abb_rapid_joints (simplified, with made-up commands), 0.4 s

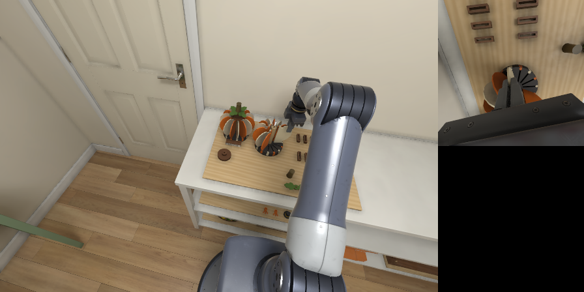R joints 2 60 51 1 68 -104, 664 -15 957, 1 1 -100, -98 -20 -1, 3. Torso joints 570. Base. Camera 15 170 1588, 60 14 -79, 22 -97 0
MoveAbsJ [1.7,60.0,51.5,0.8,68.1,-103.5], v10, fine, tool0;
g_MoveTo 3.4;
Set_torso [569.9];
Set_base [0.0,0.0,0.0];

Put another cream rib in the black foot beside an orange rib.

MoveAbsJ [1.7,60.9,51.7,0.8,67.1,-103.5], v30, fine, tool0;
g_MoveTo 0.4;
